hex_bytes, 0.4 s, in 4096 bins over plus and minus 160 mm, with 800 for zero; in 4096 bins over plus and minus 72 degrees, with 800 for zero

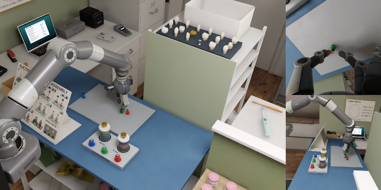R -72 1194 1388, -1 100 -1, -44 1 90, 32, tips 0 -29 176, 30 123 158, 0 27 178, -30 123 159. Base. Camera 1274, 3 63 78, 100 -4 0

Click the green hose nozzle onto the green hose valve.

7F881782F800800800C9C800800800800800800800800800800800800800800800
